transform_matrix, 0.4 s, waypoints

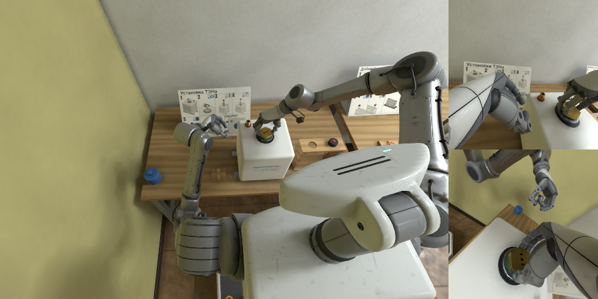R 594 -31 298, 0 -1 -100, 7 100 -1, 48, tips 13 18 134, 26 82 136, 7 83 135, -11 47 60. L 583 156 343, 2 -71 -70, -100 -6 3, 6, tips 17 -34 122, 19 -67 124, 7 -47 80, -11 -43 71. Base. Camera 2 184 1088, 54 -1 -84, -6 -100 -2
right matrix: -0.997 0.074 -0.003 0.594 0.074 0.997 -0.006 -0.031 0.003 -0.006 -1.000 0.298; gripper: 0.048; thumb: 0.013 0.018 0.134; index: 0.026 0.082 0.136; middle: 0.007 0.083 0.135; ring: -0.011 0.047 0.060
left matrix: 0.061 -0.998 0.021 0.583 -0.699 -0.058 -0.713 0.156 0.713 0.029 -0.701 0.343; gripper: 0.006; thumb: 0.017 -0.034 0.122; index: 0.019 -0.067 0.124; middle: 0.007 -0.047 0.080; ring: -0.011 -0.043 0.071
base: 0.000 0.000 0.000

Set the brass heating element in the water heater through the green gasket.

right matrix: -0.576 0.817 0.003 0.596 0.817 0.576 -0.001 -0.031 -0.003 0.002 -1.000 0.298; gripper: 0.033; thumb: 0.014 0.051 0.126; index: 0.024 0.065 0.132; middle: 0.006 0.068 0.131
left matrix: 0.050 -0.999 0.022 0.584 -0.705 -0.051 -0.708 0.157 0.708 0.020 -0.706 0.343; gripper: 0.007
